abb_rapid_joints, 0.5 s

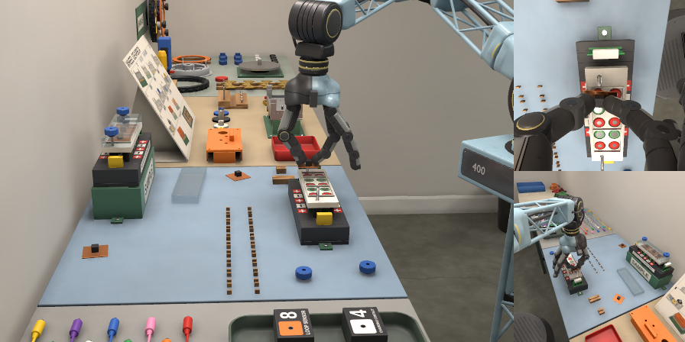R joints 100 67 95 131 -70 79 -125, 441 -269 118, 1 -1 -100, -91 42 -1, 8, tips 0 -17 176, 30 99 175, 0 14 177, -30 95 176. Torso joints 477. Camera 1043 862 558, -37 -86 -35, -92 39 0
MoveAbsJ [100.0,66.8,95.4,130.6,-69.5,78.8,-125.0], vmax, fine, tool0;
g_MoveTo 8.5;
Set_thumb [0.0,-17.4,176.0];
Set_index [30.3,98.5,175.1];
Set_middle [0.0,14.4,177.5];
Set_ring [-30.3,94.6,176.0];
Set_torso [477.2];

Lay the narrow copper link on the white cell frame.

MoveAbsJ [99.8,67.9,94.7,132.3,-70.5,78.7,-128.2], vmax, fine, tool0;
g_MoveTo 0.0;
Set_thumb [0.0,-11.8,174.0];
Set_index [30.3,98.2,175.3];
Set_middle [0.0,6.9,174.7];
Set_ring [-30.3,94.1,176.2];
Set_torso [475.7];
